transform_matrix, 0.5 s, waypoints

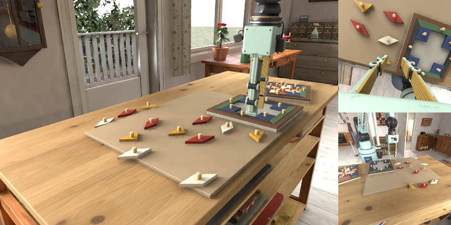R 475 352 930, 2 -2 -100, 14 -99 3, 56. Camera 152 1122 1198, 63 -70 -35, -75 -67 -2
matrix: 0.991 0.136 0.020 0.475 0.136 -0.990 -0.024 0.352 0.016 0.026 -1.000 0.930; gripper: 0.056

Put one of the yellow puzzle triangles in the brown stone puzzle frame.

matrix: 0.986 0.168 -0.001 0.448 0.168 -0.986 -0.001 0.396 -0.001 0.000 -1.000 0.907
